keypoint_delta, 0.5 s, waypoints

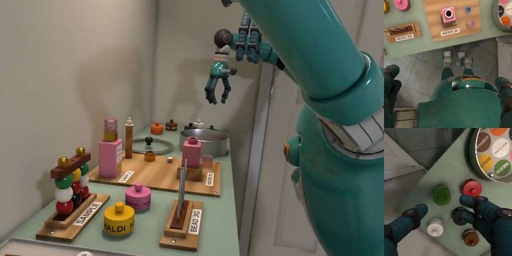R 111 130 1099, 0 100 -1, -75 -1 -66, 43, tips 0 -37 146, 12 23 147, -12 23 147. L 131 -29 637, 0 100 0, 35 0 94, 126, tips 0 75 145, 12 -74 147, -12 -74 147. Base. Camera 1154, 2 22 97, 100 -8 0

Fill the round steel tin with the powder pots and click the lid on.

R467523583479500473520501526t500523495i500485496m500485496 L500500500
